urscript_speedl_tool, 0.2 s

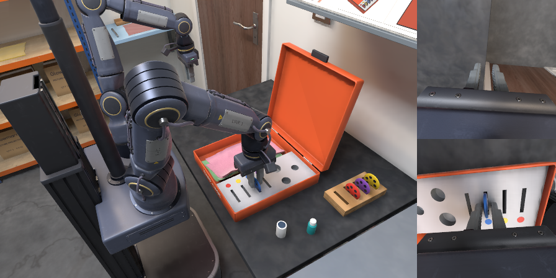R 73 674 573, 2 100 1, -91 2 -42, 18. L -135 583 1083, 0 100 0, -43 0 90, 22. Base. Camera 725, -7 65 76, 99 10 0

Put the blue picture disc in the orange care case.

speedl(in_tool([0.001, -0.005, -0.002, 0.00, 0.00, 0.00]), a=5) # right
rq_move(200) # right
speedl(in_tool([-0.002, -0.001, 0.001, 0.00, 0.00, 0.00]), a=5) # left
rq_move(205) # left
set_base([0.000, 0.000, 0.00])
